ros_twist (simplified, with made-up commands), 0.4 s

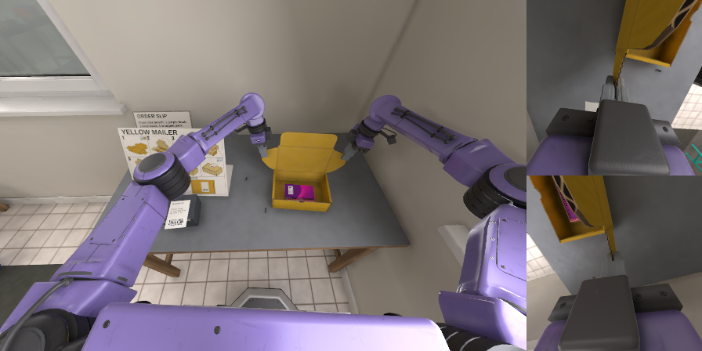R 633 -306 191, 2 21 -98, 100 -8 0, 2. L 648 19 183, 0 -20 -98, -100 0 0, 6. Base. Camera 126 2 694, 62 2 -79, 4 -100 0

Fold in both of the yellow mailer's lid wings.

right_twist: {linear: {x: -0.035, y: 0.010, z: -0.002}, angular: {x: 0.00, y: 0.01, z: -0.64}}
right_gripper: {position: 0.000}
left_twist: {linear: {x: -0.034, y: -0.008, z: -0.001}, angular: {x: -0.01, y: -0.01, z: 0.65}}
left_gripper: {position: 0.005}
cmd_vel: {linear: {x: 0.000, y: 0.000}, angular: {z: 0.000}}
